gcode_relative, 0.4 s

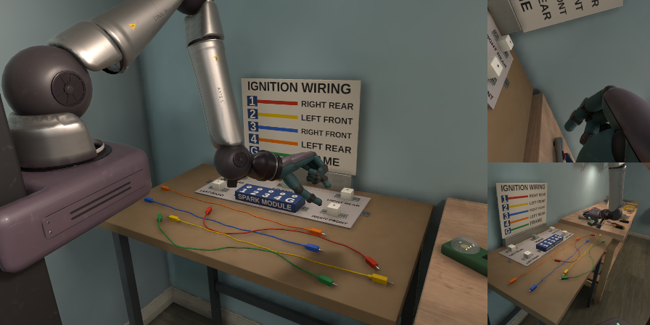R 465 -300 156, 21 -68 -70, 91 -12 39, 25, tips 15 19 125, 16 74 125, 6 44 74, -10 40 66, -21 39 60. Base. Camera -294 -489 503, 84 43 -33, 44 -90 -5

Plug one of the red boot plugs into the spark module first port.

G91 G1 X10.6 Y-33.6 Z-39.4 A-5.8 B6.2 C-13.8 S26.0
